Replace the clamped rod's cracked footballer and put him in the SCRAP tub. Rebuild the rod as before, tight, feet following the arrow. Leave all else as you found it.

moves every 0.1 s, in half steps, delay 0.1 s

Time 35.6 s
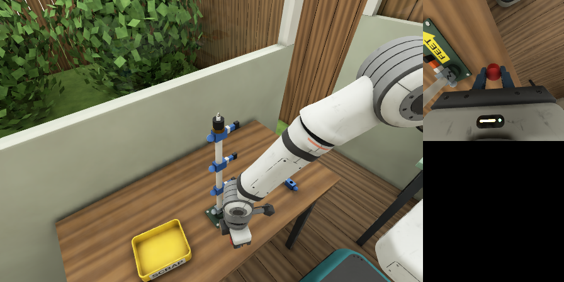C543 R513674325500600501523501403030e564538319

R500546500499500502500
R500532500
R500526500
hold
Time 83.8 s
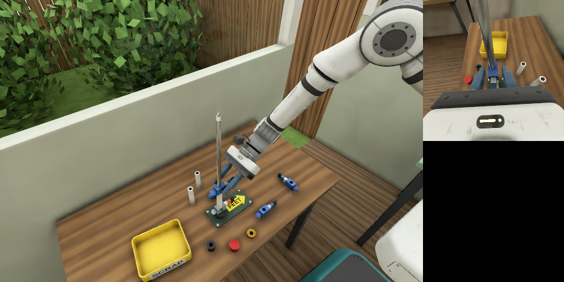C543 R501644354434558452442500581029e581531355

R498500499
hold
hold
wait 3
R500472500
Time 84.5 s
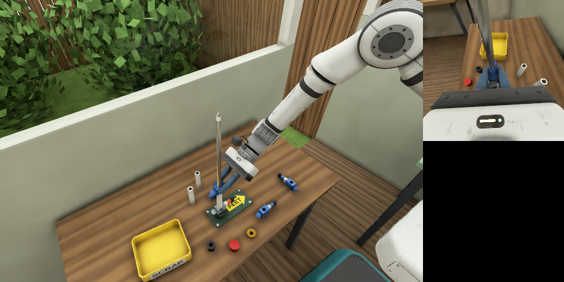C543 R500644354433557452442500581020e581531355

R500442500
R500402500
R500382500
R500368500
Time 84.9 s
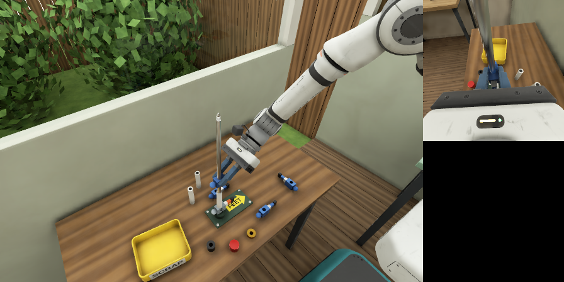C543 R500630354433557452442500581020e585524353

R502364501
R500362500500500500500
R500362500
R500362500
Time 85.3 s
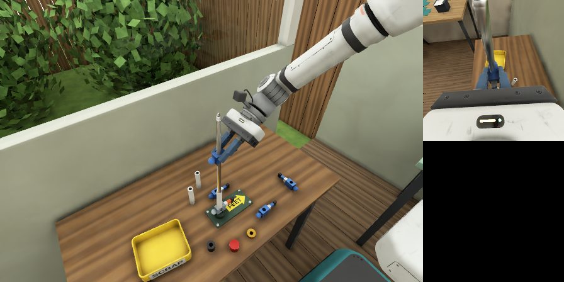C543 R500603354433557452442500581020e596509345

R499364502
R500364500
R499364502
R500366504
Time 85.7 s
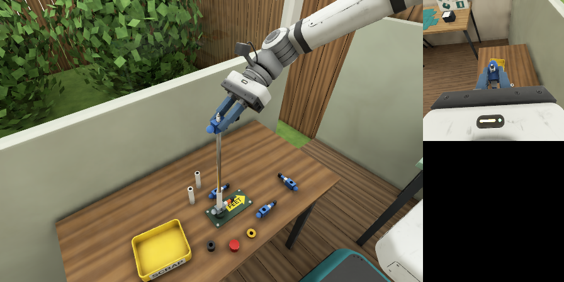C543 R500576354434557452442500581020e607499338

R501372512
R502394535
R506422564
R507466596
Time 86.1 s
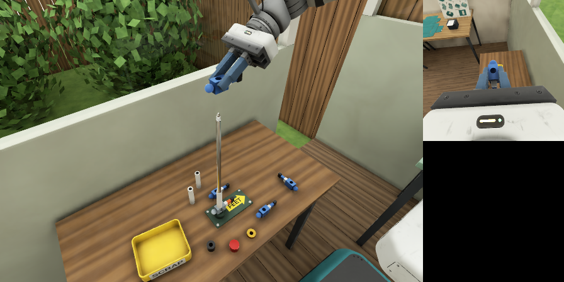C543 R501552359433557452442500581020e614494335

R509510610
R507562596
R505602568
R504628540
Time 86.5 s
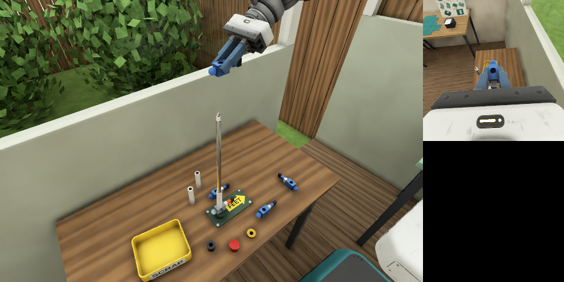C543 R503560380433557452441500581020e609502348

R503640529
R502644526
R501644525
R502644523
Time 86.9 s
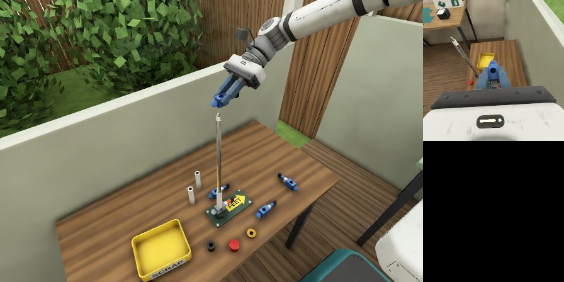C543 R503588385433557452441500581020e602511357

R503644524
R503644524
R502642526
R501642525
